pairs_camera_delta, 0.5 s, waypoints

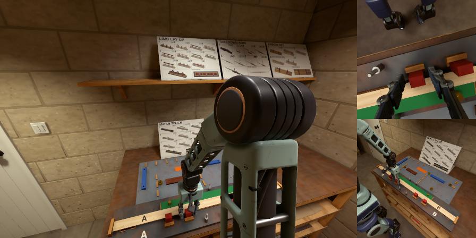R 48 441 567, 0 92 40, -97 9 -21, 54. Base. Camera 691, 0 -92 -39

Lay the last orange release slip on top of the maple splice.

position x=-2 y=-51 z=+18 rotation rx=+0.1 ry=+9.8 rz=+2.6 | base forward=+0 left=+0 turn_left=+0.0
